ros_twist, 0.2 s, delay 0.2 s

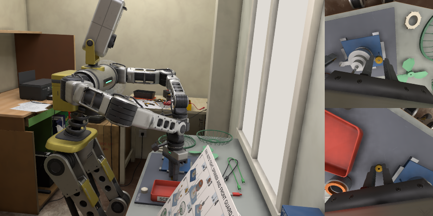R 447 -172 25, 0 0 -100, -66 75 0, 19. L 443 14 87, 0 0 -100, 34 94 0, 28. Base. Camera 544 -1234 579, -14 96 -25, 99 16 4

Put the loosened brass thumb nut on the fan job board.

right_twist: {linear: {x: 0.000, y: 0.000, z: 0.000}, angular: {x: 0.00, y: 0.00, z: 0.00}}
right_gripper: {position: 0.014}
left_twist: {linear: {x: 0.000, y: 0.000, z: 0.000}, angular: {x: 0.00, y: 0.00, z: 0.00}}
left_gripper: {position: 0.028}
cmd_vel: {linear: {x: 0.000, y: 0.000}, angular: {z: 0.00}}
